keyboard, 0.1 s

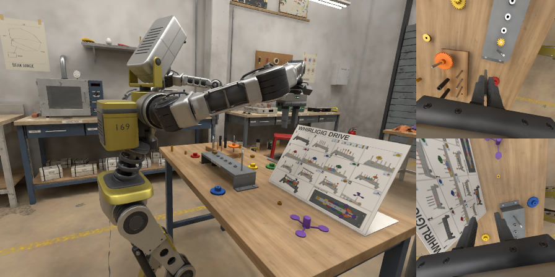R 320 119 822, 0 100 0, -90 0 -43, 36. L 44 173 1214, 0 100 1, -91 0 -42, 7. Base. Camera 407, 1 22 98, 100 -2 0

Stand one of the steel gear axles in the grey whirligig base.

L> d2 r7 s25 x7
